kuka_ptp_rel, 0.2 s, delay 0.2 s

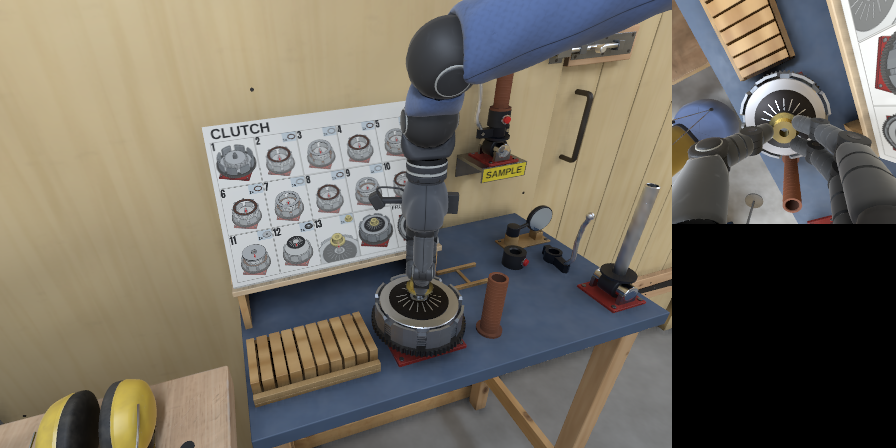R joints 120 17 -130 88 -60 31 -165, 854 -88 133, -3 2 -100, 82 -58 -4, 22, tips 0 -25 176, 15 20 178, -15 19 178. Torso joints 609. Base. Camera 438 233 535, 80 -33 -50, -41 -91 -6

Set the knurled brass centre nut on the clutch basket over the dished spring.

PTP_REL {A1 0.03, A2 -0.59, A3 -0.32, A4 0.84, A5 -0.07, A6 -1.88, A7 0.65}
GRIP(7.4)
